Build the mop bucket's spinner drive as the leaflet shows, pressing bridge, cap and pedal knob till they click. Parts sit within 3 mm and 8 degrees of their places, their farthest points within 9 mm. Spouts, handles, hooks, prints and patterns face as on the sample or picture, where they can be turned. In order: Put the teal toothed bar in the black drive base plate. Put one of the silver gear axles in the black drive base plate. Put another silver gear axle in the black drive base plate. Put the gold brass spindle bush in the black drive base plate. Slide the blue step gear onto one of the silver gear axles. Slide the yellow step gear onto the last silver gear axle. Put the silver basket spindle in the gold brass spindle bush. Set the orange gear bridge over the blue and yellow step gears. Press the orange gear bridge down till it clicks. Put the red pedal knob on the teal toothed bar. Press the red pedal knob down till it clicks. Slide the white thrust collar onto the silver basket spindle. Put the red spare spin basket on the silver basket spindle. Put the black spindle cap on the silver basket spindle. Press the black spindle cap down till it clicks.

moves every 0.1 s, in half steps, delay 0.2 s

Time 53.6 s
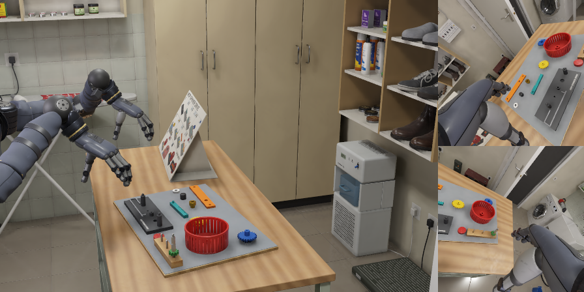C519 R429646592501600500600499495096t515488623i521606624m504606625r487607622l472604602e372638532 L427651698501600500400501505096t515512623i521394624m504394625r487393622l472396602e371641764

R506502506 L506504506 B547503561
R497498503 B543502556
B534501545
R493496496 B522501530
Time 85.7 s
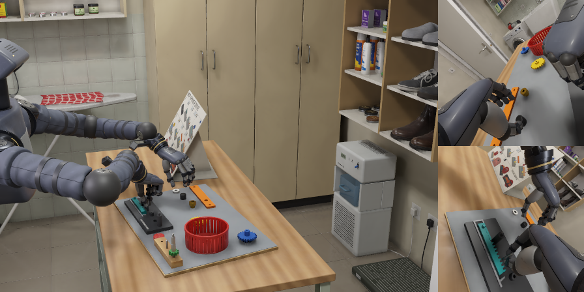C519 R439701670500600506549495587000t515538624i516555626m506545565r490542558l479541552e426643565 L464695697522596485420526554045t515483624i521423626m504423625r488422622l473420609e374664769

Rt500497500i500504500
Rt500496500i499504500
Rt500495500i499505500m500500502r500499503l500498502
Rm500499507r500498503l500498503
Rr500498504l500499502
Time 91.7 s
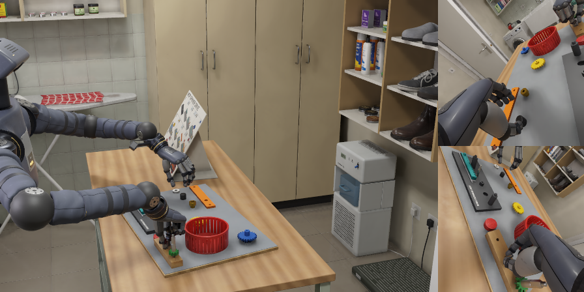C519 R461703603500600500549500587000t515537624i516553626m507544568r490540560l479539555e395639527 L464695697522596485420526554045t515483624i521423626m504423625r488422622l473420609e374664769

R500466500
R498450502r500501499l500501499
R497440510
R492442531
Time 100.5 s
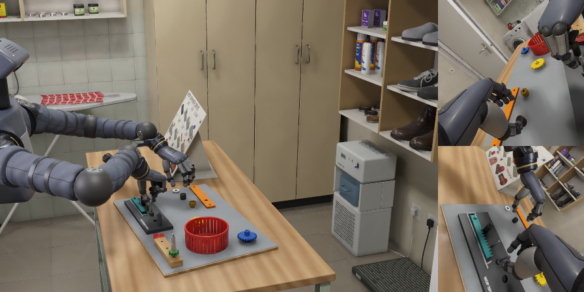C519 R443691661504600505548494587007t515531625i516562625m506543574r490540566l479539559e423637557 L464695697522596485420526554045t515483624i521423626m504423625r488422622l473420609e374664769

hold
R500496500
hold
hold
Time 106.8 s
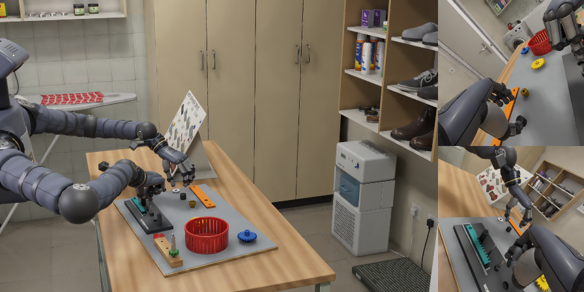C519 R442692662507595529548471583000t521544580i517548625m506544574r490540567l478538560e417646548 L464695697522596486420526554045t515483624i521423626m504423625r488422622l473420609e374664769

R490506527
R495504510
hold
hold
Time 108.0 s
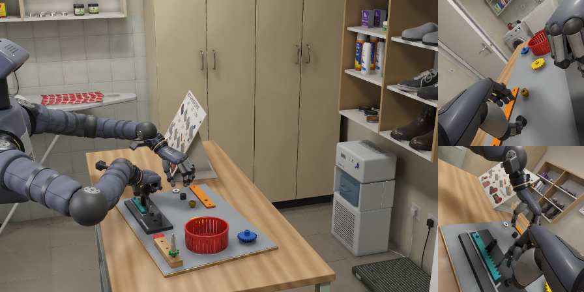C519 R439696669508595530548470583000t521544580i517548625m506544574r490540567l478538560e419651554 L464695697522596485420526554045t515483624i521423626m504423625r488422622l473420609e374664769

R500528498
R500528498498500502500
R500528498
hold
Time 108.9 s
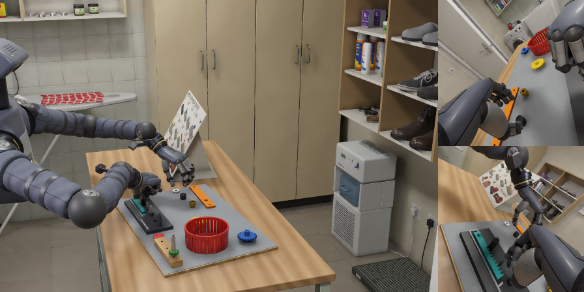C519 R439697669508595530548470583000t521544580i517547624m506544574r490540567l478538560e419652554 L464695697522596486420526554045t515483624i521423626m504423625r488422622l473420609e374664769

R500486500
hold
hold
hold
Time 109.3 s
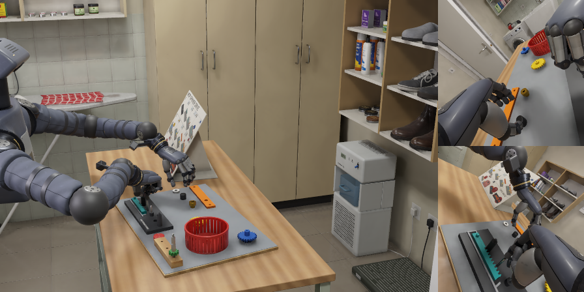C519 R439695669507595529548471583000t521544580i517548624m506544574r490540567l478538560e420649554 L464695697522596485420526554045t515483624i521423626m504423625r488422622l473420609e374664769

R500494500
R500488500
R500486500
R500486500
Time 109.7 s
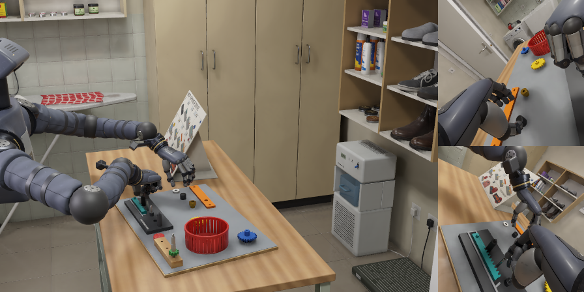C519 R439694669507595529548471583000t521544580i517548624m506544574r490540567l478538560e420649554 L464695697522596485420526554045t515483624i521423626m504423625r488422622l473420609e374664769

hold
hold
hold
Rt500501502i500502501m500500501
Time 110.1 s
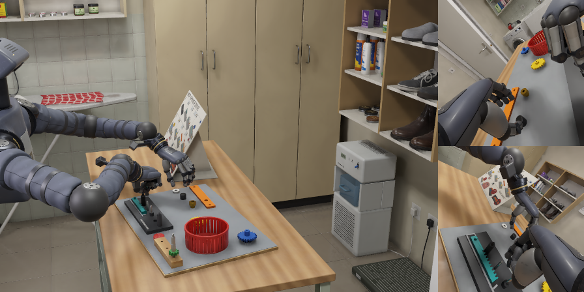C519 R439692669507595529548471583000t521544581i517548624m506544574r490540567l478538560e420648554 L464695697522596485420526554045t515483624i521423626m504423625r488422622l473420609e374664769

Rt499498517i499517504m500501510
Rt497481538i500537504m499510532
Rt495458540i504546500m499539547
Rt495448525i506536498m501559539l501501500
Rt497461507i506519497m502552518
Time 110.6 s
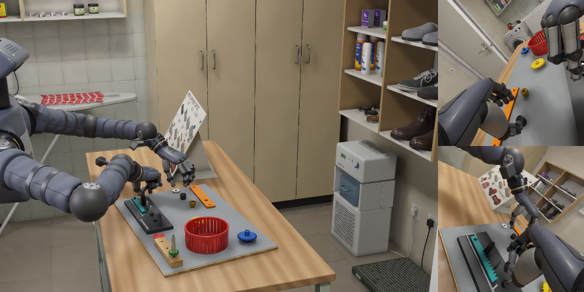C519 R439692669507595529548471583044t517518622i519589628m504565617r490540567l478538560e420648554 L464695697522596485420526554045t515483624i521423626m504423625r488422622l473420609e374664769

Rt499482499i504511497m502528503
Rt500493498m500510499
hold
hold
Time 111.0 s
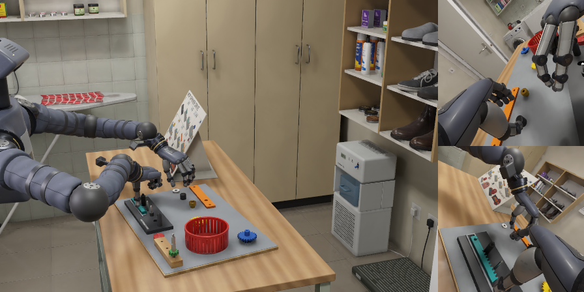C519 R439692669507595529548471583096t515490624i524602625m506605626r490540567l479539560e420648554 L464695697522596485420526554045t515483624i521423626m504423625r488422622l473420609e374664769

R502490500t500502501i500501500m500497500 L483500509
R512482505498500500500t500509501i500497500m500496500 L464500519500500502500
R539488515492500501500t500516501i500489500m500488500 L441500534
R566502527484500505500t500513501i500488500m500488500 L427500543
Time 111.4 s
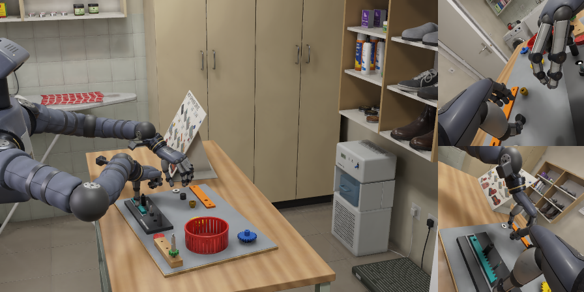C519 R441690670507596528548472583095t515492624i524601626m506603625r490540567l479539560e421646555 L459695700521597486420526554045t515483624i521423626m504423625r488422622l473420609e371664771

R584510532480500504500i500489500m500488500 L437500537
R588512535480500504500i500488500m500488500 L458500525
R590512533480500504500t500501498i500488500m500488500e528472578 L479500510
R590514531480500504500t500507499i500489500m500488500
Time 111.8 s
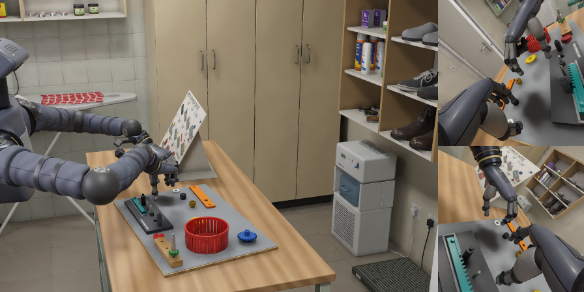C519 R457692676504599515548485586069t515504625i524587626m506589625r490540567l479539560e427640568 L448695707522597485420526554045t515483624i521423626m504423625r488422622l473420609e358661779

R582518528482502503500t500510500i500495500m500489500
R568524525486502503500t500511500i500495500m500495500
R541528515492500501500t500511500i500496500m500496500
R516528505496500500500t500502500r500500499l500500499
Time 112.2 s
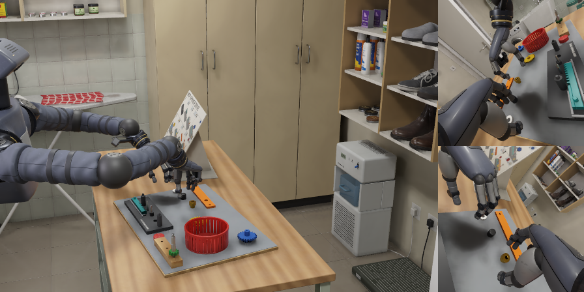C519 R474696681500600502549499587048t515513625i524577626m506575625r490540567l479539560e431639586 L447695707521597485420526554045t515483624i521423626m504423625r488422622l473420609e357661779

R504518498t500501500l500499500
Rt500501500i500498500
Rt500507499i500497499m500497499r500500498l501500499
Rt500502500i500499500m500499500r500501500l501500500
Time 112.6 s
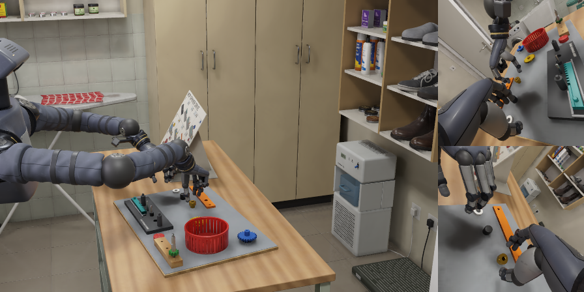C519 R476700682500600500549500587042t515517625i524573626m506574625r490540566l478539560e432641589 L447695707521597485420526554045t515483624i521423626m504423625r488422622l473420609e357661779

Rt500502500i500501500r500500501
Rr500500501l500500501
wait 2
R498512500
R498524500
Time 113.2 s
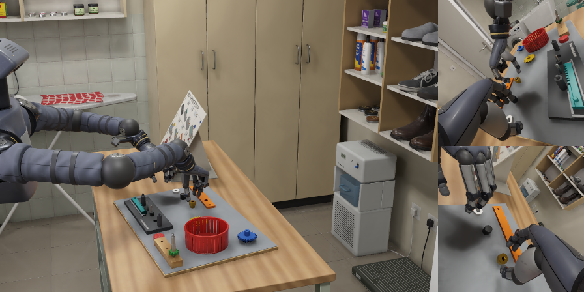C519 R476700682500600500549500587037t515520624i524573625m506573625r490540566l479539560e432641589 L447695707521597485420526554045t515483624i521423626m504423625r488422622l473420609e357661779

R500530500
R500526500
R498518500
hold
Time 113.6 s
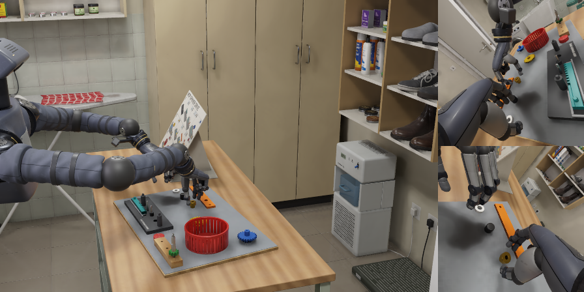C519 R476705682500600500549500587037t515520624i524573625m506573625r490540566l479539560e431644589 L447695707521597485420526554045t515483624i521423626m504423625r488422622l473420609e357661779

hold
Rt500505500i500496500m500496500
Ri500495500m500495500
Rt500505500i500495500m500495500
Rt500505500i500495500m501495500
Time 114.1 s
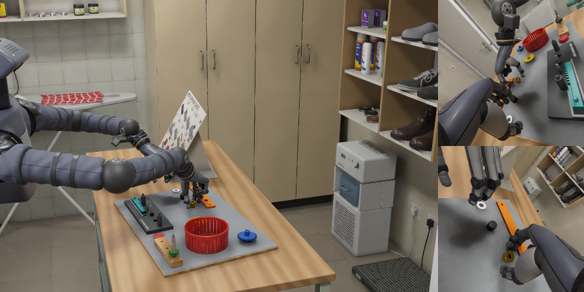C519 R476706682500600500549500587031t515524625i524570625m506570625r490540566l479539560e431645589 L447695707521597485420526554045t515483624i521423626m504423625r488422622l473420609e357661779

Rt500504500i500495500m501495500
Rt500505500i500495500m500495500
Rt500505500i500495500m500495500
Rt499500500i500495500m500497500
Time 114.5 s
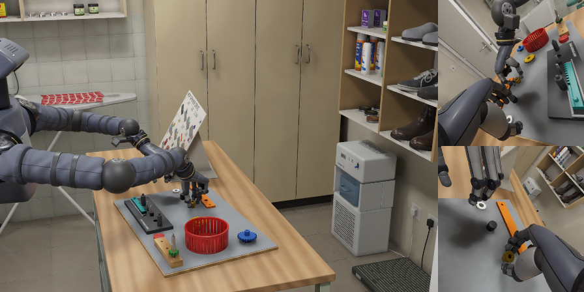C519 R476706682500600500549500587020t515529625i524564625m507564625r490540566l479539560e431645589 L447695707521597485420526554045t515483624i521423626m504423625r488422622l473420609e357661779

Rt500501500i500499500m500499500
Rt500508498i500498499m500497498r500500499l500500499
Rt502514496i499496498m499495497r500500497l500500497
Rt502517495i499494498m499493497l501500497
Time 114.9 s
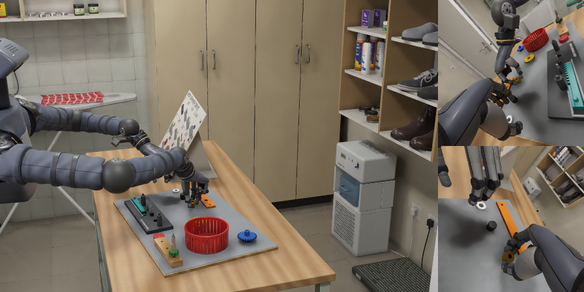C519 R476706682500600500549500587018t515529625i524562626m507563626r490540566l479539560e431645589 L447695707521597485420526554045t515483624i521423626m504423625r488422622l473420609e357661779

Ri499493498r500500497
Rt501514496r500500497l501501497
hold
Rm500493497r500500497
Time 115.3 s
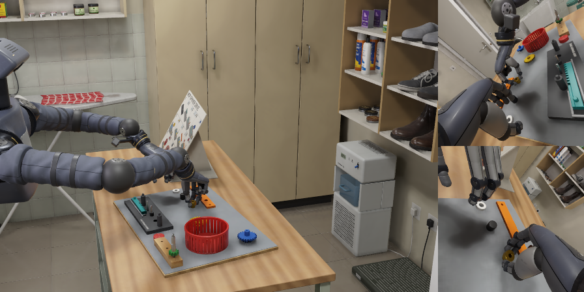C519 R476706682500600500549500587016t515531624i524562625m506562625r490540563l479539557e431645589 L447695707521597485420526554045t515483624i521423626m504423625r488422622l473420609e357661779

Rr500500497l500500498
R500496500
R500484498r500501497l500500498e500488496
R496470494e501476488
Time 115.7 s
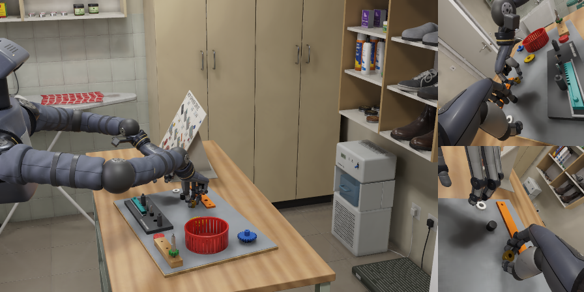C519 R476706682500600500549500587016t515531624i524562625m506562625r490540559l479540553e431645589 L447695707521597485420526554045t515483624i521423626m504423625r488422622l473420609e357661779

R480466478 Le500492504
R459470459r499501499l500501499 L498498500
R444480440
R433494427
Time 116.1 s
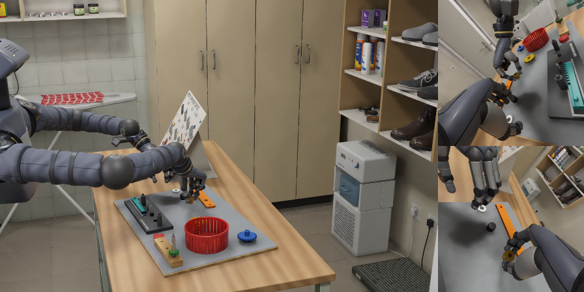C519 R472700677500600500549500587016t515531624i524562625m506562625r490541557l479540552e431639582 L447695707521597485420526554045t515483624i521423626m504423625r488422622l473420609e357659780

R430500424r500502499l500501499
R431502427
R433502429
R437504433e465494429
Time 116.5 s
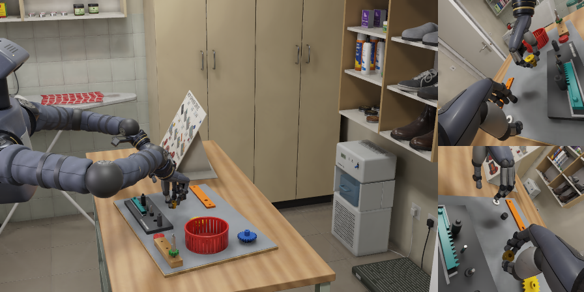C519 R457699661501600500549499587016t515531624i524562625m506562625r490543556l478541551e425638563 L447695707521597485420526554045t515483624i521423626m504423625r488422622l473420609e357659780

R457514455
R481520481
R496514496
R500506500
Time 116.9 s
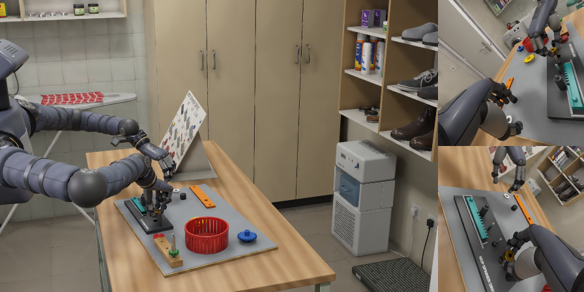C519 R448701651500600500549500587016t515531624i524562625m506562625r490543556l478542551e420638553 L447695707521597485420526554045t515483624i521423626m504423625r488422622l473420609e357660780

hold
R498500500
hold
Ri498492498m500493498
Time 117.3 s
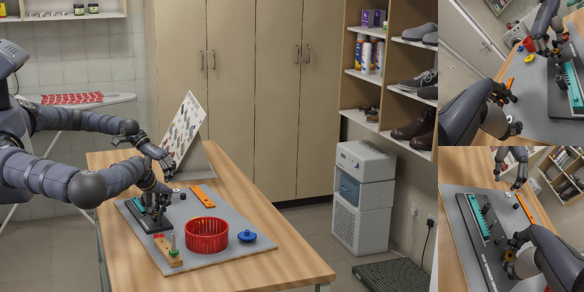C519 R448702651500600500549500587016t515531624i524562625m506562625r490543556l478542551e420639553 L447695707521597485420526554045t515483624i521423626m504423625r488422622l473420609e357660780

hold
hold
R498500498504500498500
R496500496508500499500
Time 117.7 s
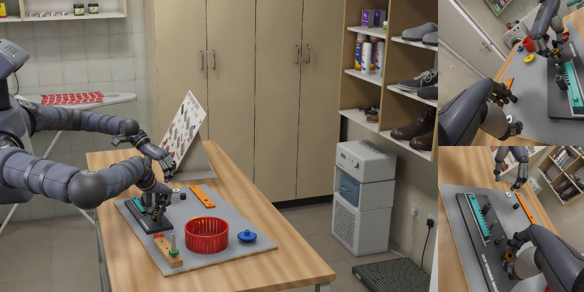C519 R448702651500600500549500587016t515531624i524561626m506562626r490543556l478542551e420639553 L447695707521597485420526554045t515483624i521423626m504423625r488422622l473420609e357660780

R496498496506500498500
hold
hold
hold
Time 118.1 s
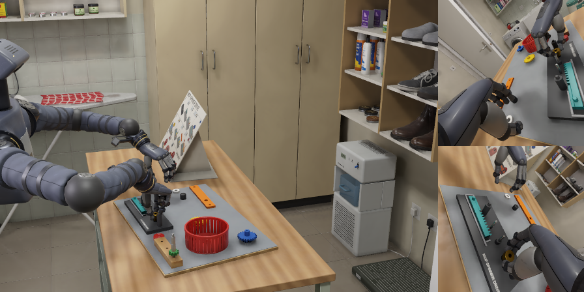C519 R447702651501600504549496587016t515531624i524561626m506562626r490543556l478542551e419640550 L447695707521597485420526554045t515483624i521423626m504423625r488422622l473420609e357660780

R500500500
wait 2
R500502500
R500506500500500502500
R500508500
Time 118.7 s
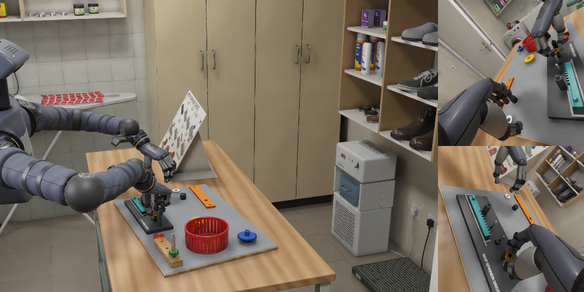C519 R447702651501600504549496587016t515531624i524561626m506562626r490543556l478542551e419640551 L447695707521597485420526554045t515483624i521423626m504423625r488422622l473420609e357660780

R500506500
R500506500
R500508500
R500508500
